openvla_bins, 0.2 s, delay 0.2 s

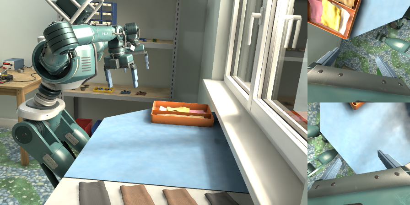R -128 -75 1238, 12 93 34, 91 3 -42, 110. L -96 -185 1620, 12 96 26, -99 14 -7, 110. Base. Camera 1242, 6 -96 -28

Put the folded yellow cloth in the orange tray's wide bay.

done
